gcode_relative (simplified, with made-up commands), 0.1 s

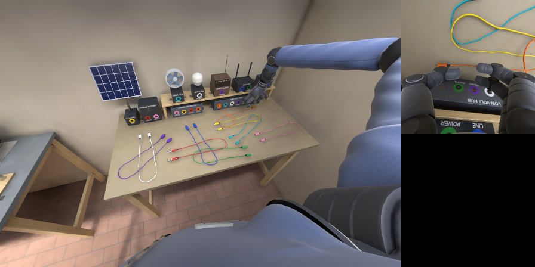R 831 -605 935, 16 5 -99, -17 99 2, 29, tips 0 -26 159, 15 25 160, -15 25 160. Base. Head -15 49. Camera 131 -29 1561, 63 -16 -76, -26 -97 0

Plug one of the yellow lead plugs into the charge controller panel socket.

G91 G1 X5.8 Y-21.4 Z-4.2 A0.1 B-0.2 C0.5 S28.7
